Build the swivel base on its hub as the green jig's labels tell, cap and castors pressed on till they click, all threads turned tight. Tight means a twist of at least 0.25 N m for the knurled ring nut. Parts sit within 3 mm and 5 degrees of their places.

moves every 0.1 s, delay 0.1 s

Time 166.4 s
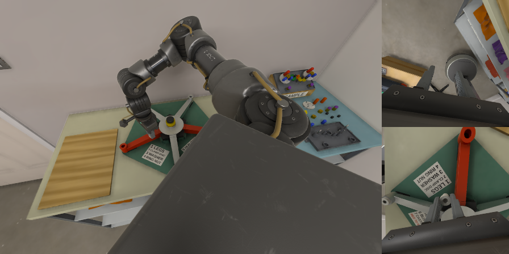C552 R444647352501600500427501568024e491549375 L385629213500600500563500578051e369537160 E443552

R426497488500483501500
R431502488500484501500
R438508490501485501500
R459515494501490501500
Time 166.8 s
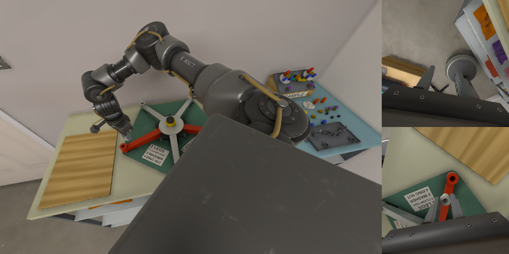C552 R417648347500600499414501550024e470550361 L385629213500600500563500578051e369537160 E443552

R481518498
R497515501
R502508502500500500500
hold
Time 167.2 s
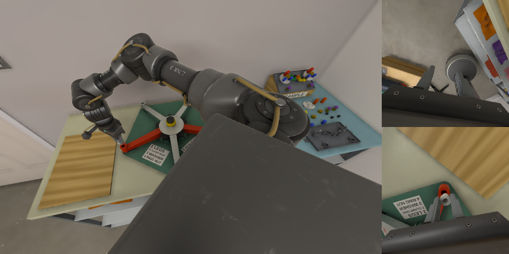C552 R412653347500600500412500547024e465554357 L385629213500600500563500578051e369537160 E443552

hold
hold
R501508498
R503516498
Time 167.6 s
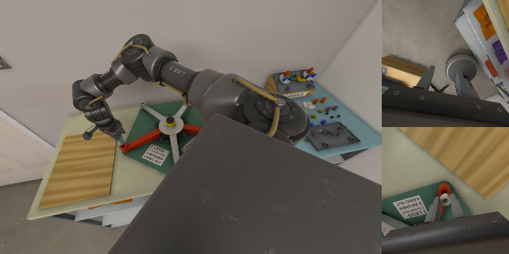C552 R412653347500600500412500547024e465554357 L385629213500600500563500578051e369537160 E443552

R504519498
R502516500
R500514500
R501516500
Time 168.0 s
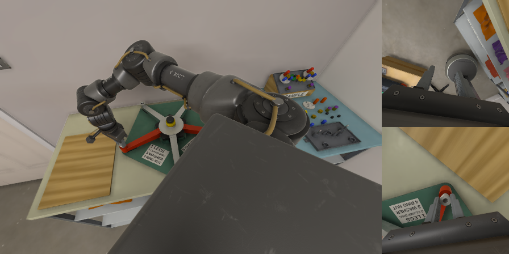C552 R413659346500600500412500547024e464559356 L385629213500600500563500578051e369537160 E443552

R501517500
R502518501e497509496
R501515501
R501512501
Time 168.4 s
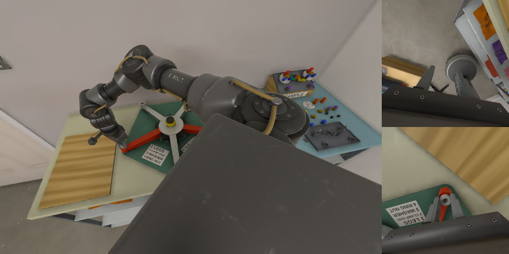C552 R412662347500600500412500547024e463560356 L384629213500600500563500578051e368537161 E443552

R501506501
R501501502
R501500502
hold
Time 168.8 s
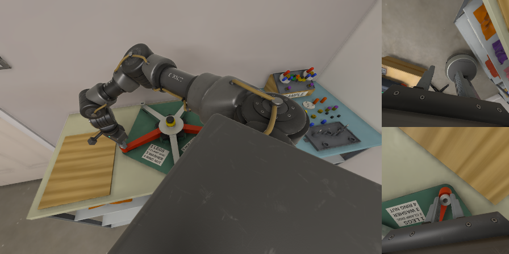C552 R413662346500600500412500547024e464559356 L385629213500600500563500578051e369536160 E443552

R501500501
hold
hold
R501500500500500500518
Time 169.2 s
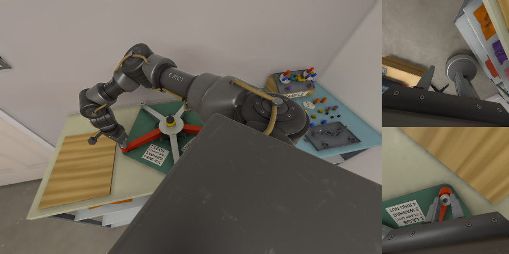C552 R413662347500600500412500547024e464559356 L385628213500600500563500578051e369536160 E443552

hold
hold
hold
R501491500
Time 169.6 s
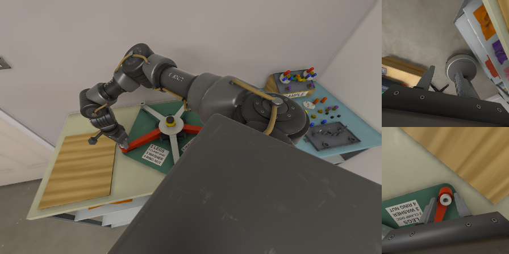C552 R413662346500600500412500547042e464559356 L385628213500600500563500578051e369536160 E443552

R503477501500501500500
R516468504500505500500
R538468507499511501500
R560478511499516501503e554483542
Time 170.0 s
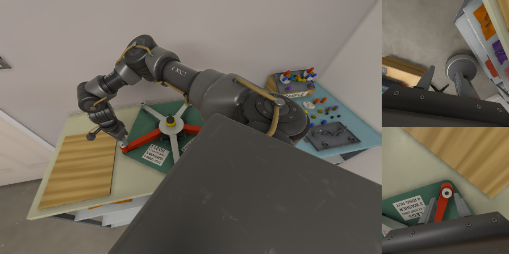C552 R419652348500600500415500552042e471553363 L385629213500600500563500578051e369536160 E443552

R570488514498519501500e563491542
R574497514498520501500e567497537
R575500514498521501500e571502533
R574502513498520501500e575503527
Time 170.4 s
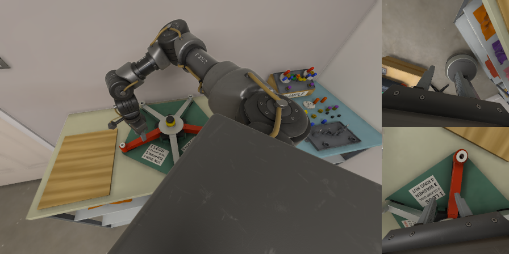C552 R445649353497600498430499572045e495550377 L385628213500600500563500578051e369536159 E443552

R575501513498520501500e576503521
R574500513498520502500e580501515
R574501513498521502500
R574501514498521502500
